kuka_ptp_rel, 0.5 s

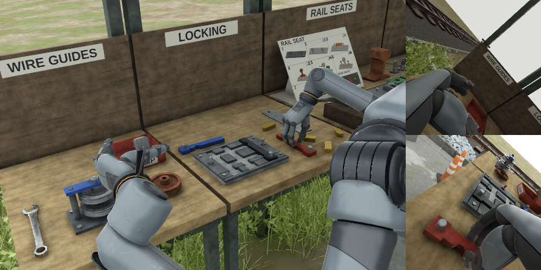R joints 16 43 0 100 78 -94 -56, 527 -308 25, 0 -1 -100, 24 97 -1, 18, tips 17 33 121, 25 68 123, 6 67 123, -13 40 65. L joints -16 37 44 115 -78 59 -135, 457 386 308, 48 -87 -11, -87 -49 10, 96, tips 17 13 122, 29 -106 123, 6 -107 125, -18 -107 121. Torso joints 590. Base. Camera -129 744 663, 66 -61 -44, -70 -71 -6

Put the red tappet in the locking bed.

R: PTP_REL {A1 -0.22, A2 -0.12, A3 -0.18, A4 -0.15, A5 -0.19, A6 0.32, A7 -0.30}
R: GRIP(35.1)
R: SET_thumb({thumb_x -1.3, thumb_y -9.1, thumb_z 2.9})
R: SET_index({index_x 0.3, index_y 3.2, index_z 0.9})
R: SET_middle({middle_x 0.0, middle_y 3.7, middle_z 1.6})
R: SET_ring({ring_x 0.0, ring_y -0.5, ring_z 2.2})
